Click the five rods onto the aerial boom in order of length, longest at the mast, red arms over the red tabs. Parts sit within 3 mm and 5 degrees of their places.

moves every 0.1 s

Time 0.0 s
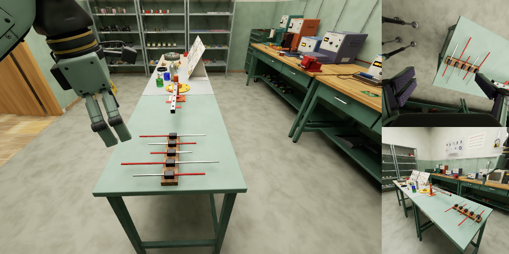C536 R460549324511599511461494592120e416544255

hold
hold
B500498501
B501496503
B501495504
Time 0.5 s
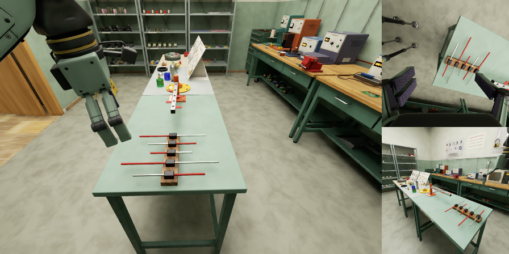C536 R460549324511599511461494592120e416544255

B501493505
B501491506
B502490508
B502488509
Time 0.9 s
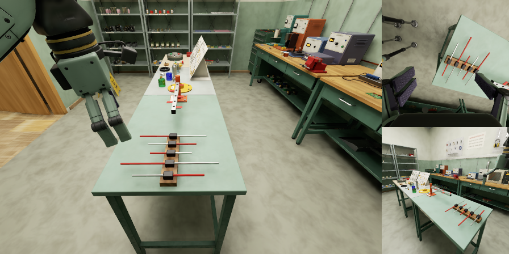C536 R460549324511599511461494592120e415544255

B502486510
B502485511
B503484512
B503482513
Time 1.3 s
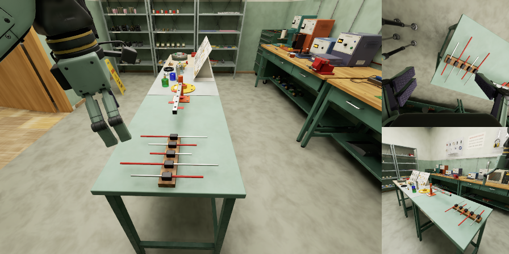C536 R460549324511599511461494592120e415544255

B503480514
B503478515
B504477516
B504476518
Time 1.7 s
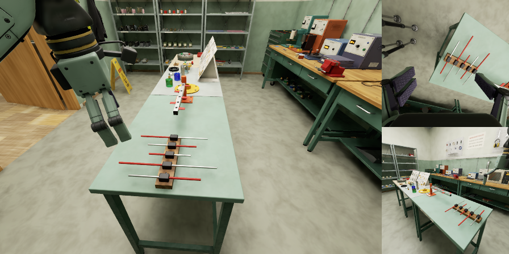C536 R460549324511599511461494592120e415544256

B505474519
B505472520
B505471521
B505470522
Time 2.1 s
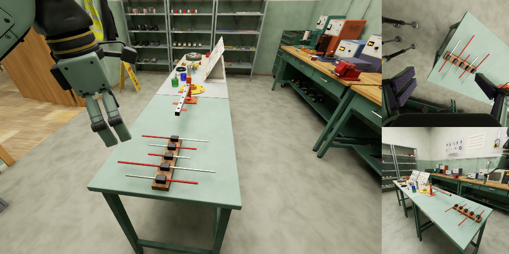C536 R460549323511599511461494592120e415544256

B505469522
B505467524
B506466525
B506465525
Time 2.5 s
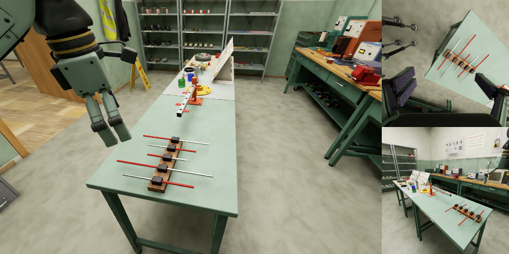C536 R460549324511599511461494592120e415544256

B506464526
B507463527
B507462528
B507460529
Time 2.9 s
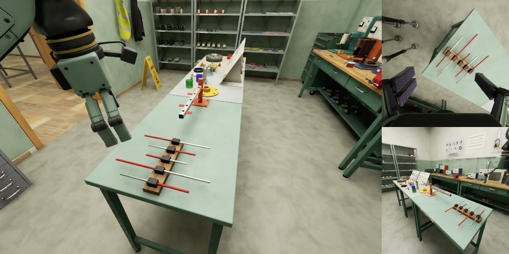C536 R460549323511599511461494592120e416544255

B507460529
B507460529
B507459530
B507458530
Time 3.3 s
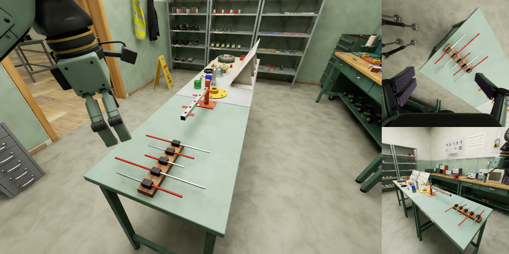C536 R460549323511599511461494592120e416544255

B508456531
B508456532
B508457532
B508456532
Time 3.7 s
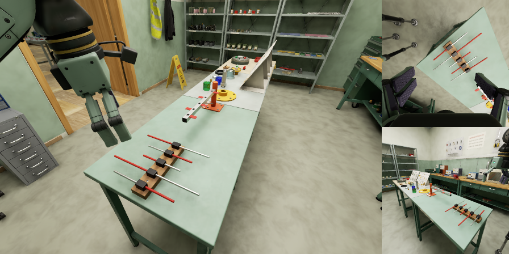C536 R460549324511599511461494592120e414544256

B508455532
B508454533
B509453534
B509453534
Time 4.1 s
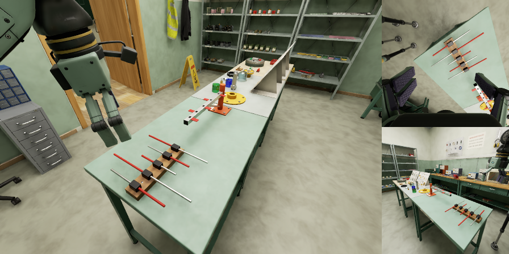C536 R460549324511599511461494592120e414544256

B508454534
B508455533
B508455533
B508454533
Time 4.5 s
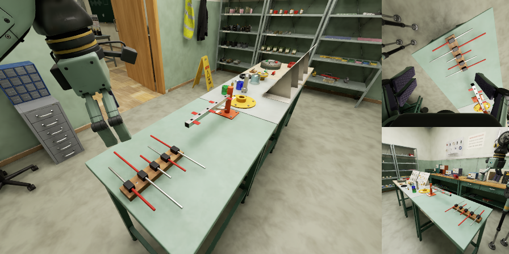C536 R460549323511599511461494592120e414544256

B509453534
B509454534
B508455533
B508455533
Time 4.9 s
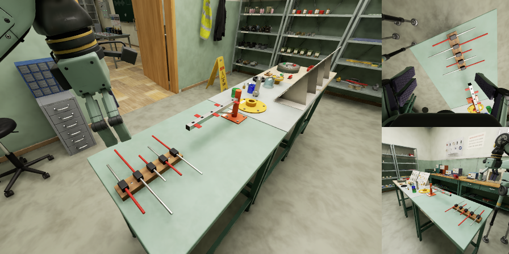C536 R460549324511599511461494592120e414544256

B508455532
B508454533
B508455533
B508457532
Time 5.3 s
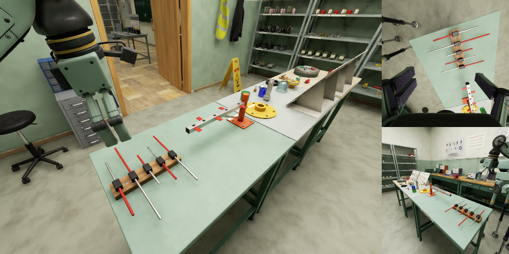C536 R460549324511599511461494592120e414544256

B508457531
B507457531
B507458530
B507459530
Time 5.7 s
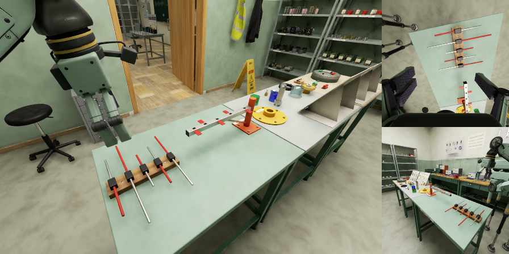C536 R460549324511599511461494592120e414544256

B507460529
B507460529
B507461528
B507462527
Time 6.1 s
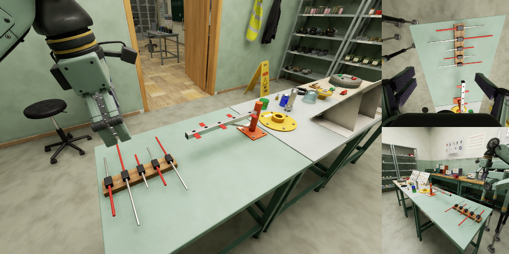C536 R460549324511599511461494592120e414544256

B507463526
B506465526
B506466526
B506467524
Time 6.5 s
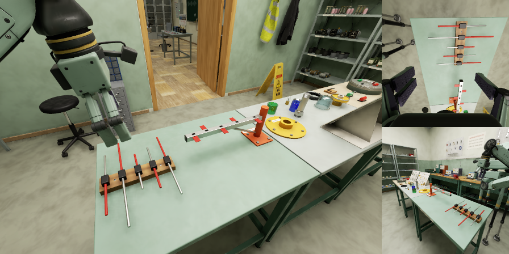C536 R460549324511599511461494592120e415544256

B505468523
B505468523
B505470521
B505472520
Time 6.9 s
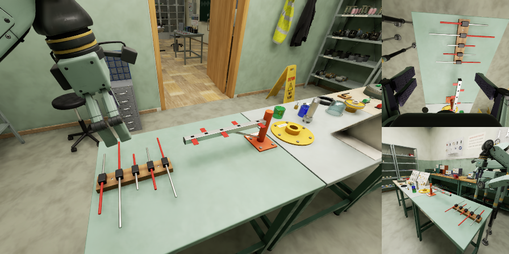C536 R460549324511599511461494592120e416544255

B504474519
B504475518
B504476518
B504477517
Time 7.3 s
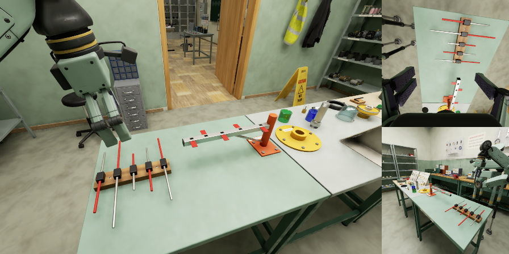C536 R460549323511599511461494592120e416544255

B504479515
B503481514
B503482513
B502484512
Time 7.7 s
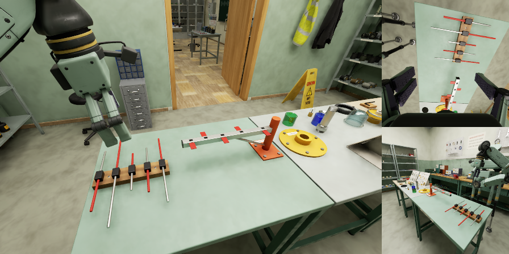C536 R460549324511599511461494592120e416544255

B502485511
B502487509
B502488508
B502490507
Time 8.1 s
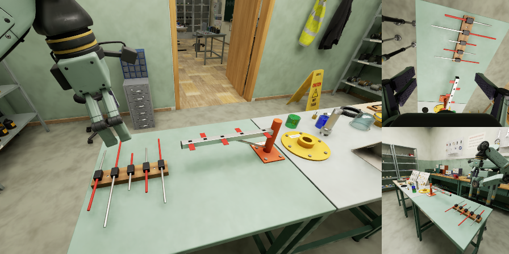C536 R460549323511599511461494592120e415544255

B501492506
B501493505
B501495504
B501497502
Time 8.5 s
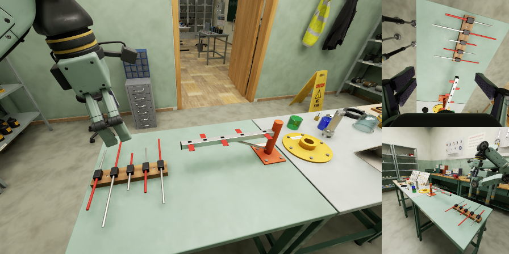C536 R460549323511599511461494592120e416544255

hold
hold
R502500500501497499500e501496494
R505501500502492499500e503492487
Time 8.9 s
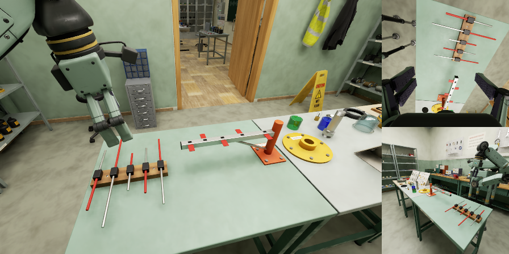C536 R461549324511599513457493590120e416543254

R508502500503486498500e501496488
R511504501504480497500e500499489
R514505502505474496500e499500489
R517505501506470495500e499501490
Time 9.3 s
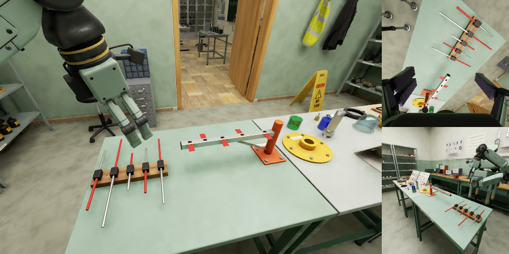C536 R466551324510597523430491570120e416542249

R519505501507468494500e499501492
R519505501507467494500e499502497
R518505501507468494500e500501501
R518505501507469494500e500502508
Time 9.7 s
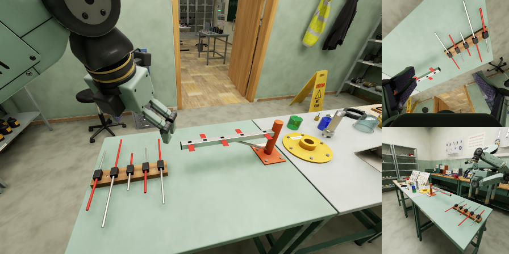C536 R474553324503593537404492527120e416542247

R517505501506470495500e501499511
R515504501505473495500e502497514
R513503501504478496500e504493510
R510503501504482497500e504493508
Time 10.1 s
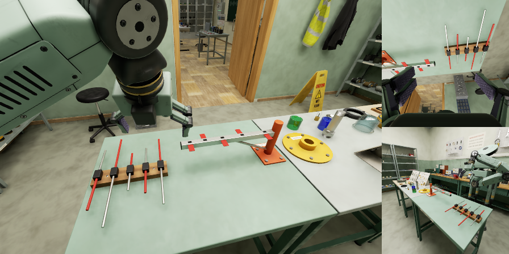C536 R480555325495590543400497493120e417540252

R507502500503487498500e502497508
R504501500501492499500e500501509
hold
hold
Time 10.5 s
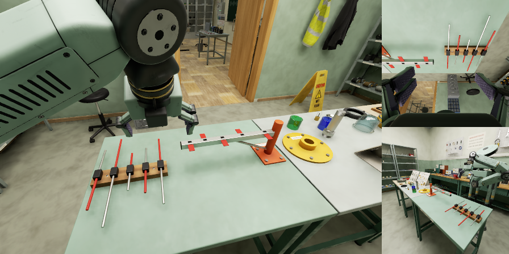C536 R482556325490589544402500479120e418539255

R500500500500500500500
hold
R499501500500500500460
R495503502500500499460
R488505505500500499460
